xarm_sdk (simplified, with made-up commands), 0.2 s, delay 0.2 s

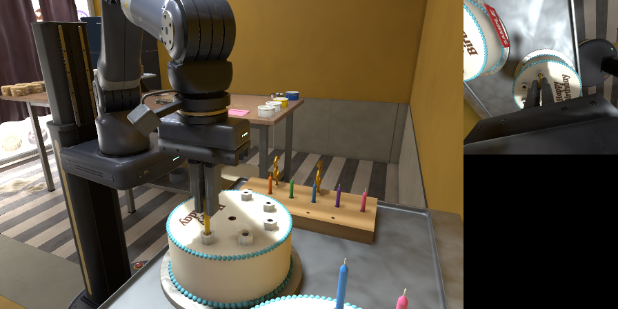R 580 -279 161, -1 0 -100, -99 -13 1, 7. Base. Camera 825 -585 378, -52 78 -35, 84 54 -2
arm.set_servo_cartesian([580.1, -278.6, 161.5, 179.3, 0.0, -82.5])
arm.set_gripper_position(54)
base.move(0.0, 0.0, 0.0)

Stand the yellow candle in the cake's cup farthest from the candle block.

arm.set_servo_cartesian([580.9, -279.2, 161.1, 179.3, 0.0, -82.5])
arm.set_gripper_position(116)
